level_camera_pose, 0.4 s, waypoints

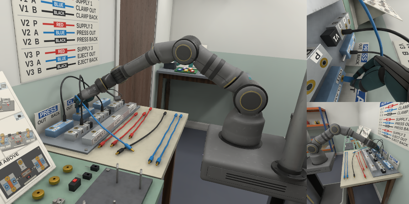R -292 332 892, -56 77 30, -61 -14 -78, 0, tips 12 32 104, 14 49 106, 6 37 57. Base. Camera 402, 2 31 95, 100 -7 0
R427583473444577530439486422000t500500500i500500500m500500500 B500500500

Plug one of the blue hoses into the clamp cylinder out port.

R428587474445578530438486422000t502508498i501492497
